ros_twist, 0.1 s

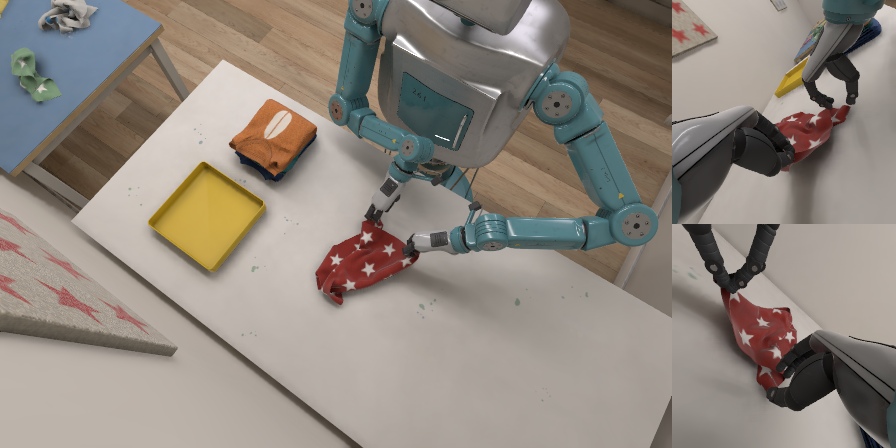R 371 21 50, 11 -2 -99, 98 -15 12, 26, tips 15 26 124, 21 68 126, 4 68 125. L 420 160 94, 15 -19 -97, -62 75 -24, 0, tips 15 -46 121, 20 -54 125, 4 -55 124. Base. Camera 777 235 1196, -25 -24 -94, -61 79 -5

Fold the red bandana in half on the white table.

right_twist: {linear: {x: -0.002, y: 0.004, z: -0.048}, angular: {x: 0.00, y: 0.00, z: 0.00}}
right_gripper: {position: 0.026}
right_thumb: {thumb_x: 0.000, thumb_y: 0.000, thumb_z: 0.000}
right_index: {index_x: 0.000, index_y: 0.000, index_z: 0.000}
right_middle: {middle_x: 0.000, middle_y: 0.000, middle_z: 0.000}
left_twist: {linear: {x: 0.000, y: 0.000, z: 0.000}, angular: {x: 0.00, y: 0.00, z: 0.00}}
left_gripper: {position: 0.000}
left_thumb: {thumb_x: 0.000, thumb_y: 0.000, thumb_z: 0.000}
left_index: {index_x: 0.000, index_y: 0.000, index_z: 0.000}
left_middle: {middle_x: 0.000, middle_y: 0.000, middle_z: 0.000}
cmd_vel: {linear: {x: 0.000, y: 0.000}, angular: {z: 0.00}}
